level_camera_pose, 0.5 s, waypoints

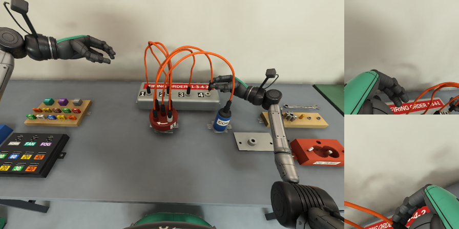R 173 366 495, -99 15 8, 9 3 100, 8, tips 14 33 124, 24 54 125, 7 58 126, -10 43 56, -22 42 51. L -211 224 452, 87 49 -7, -9 3 -99, 23, tips 15 -28 124, 23 -66 125, 6 -66 125, -10 -40 66, -21 -39 60. Base. Camera 498, 0 75 66, 100 0 0
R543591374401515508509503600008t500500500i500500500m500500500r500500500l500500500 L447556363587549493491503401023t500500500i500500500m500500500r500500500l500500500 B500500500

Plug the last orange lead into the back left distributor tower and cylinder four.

R542594374402516511512505599000t503526490i497487494m498487494l501499501 Lt499500500
